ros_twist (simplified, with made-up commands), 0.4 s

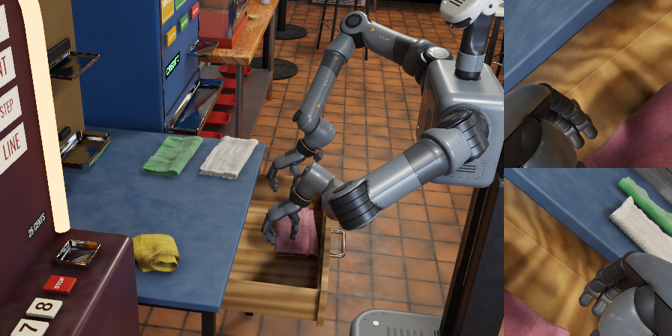R 494 -165 725, -2 0 -100, 100 1 -2, 39, tips 17 19 124, 26 74 125, 6 74 125, -15 74 121. L 476 39 684, -14 1 -99, -99 -2 14, 38, tips 16 -20 124, 26 -74 125, 6 -74 125, -15 -74 121. Base. Camera 400 1498 1705, 10 -87 -48, -99 -14 3

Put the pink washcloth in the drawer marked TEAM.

right_twist: {linear: {x: 0.009, y: -0.002, z: -0.087}, angular: {x: 0.00, y: 0.03, z: 0.00}}
right_gripper: {position: 0.039}
right_thumb: {thumb_x: 0.000, thumb_y: 0.000, thumb_z: 0.000}
right_index: {index_x: 0.000, index_y: 0.000, index_z: 0.000}
right_middle: {middle_x: 0.000, middle_y: 0.000, middle_z: 0.000}
right_ring: {ring_x: 0.000, ring_y: 0.000, ring_z: 0.000}
left_twist: {linear: {x: 0.013, y: 0.003, z: -0.020}, angular: {x: 0.01, y: -0.22, z: 0.00}}
left_gripper: {position: 0.038}
left_thumb: {thumb_x: 0.000, thumb_y: 0.000, thumb_z: 0.000}
left_index: {index_x: 0.000, index_y: 0.000, index_z: 0.000}
left_middle: {middle_x: 0.000, middle_y: 0.000, middle_z: 0.000}
left_ring: {ring_x: 0.000, ring_y: 0.000, ring_z: 0.000}
cmd_vel: {linear: {x: 0.000, y: 0.000}, angular: {z: 0.000}}
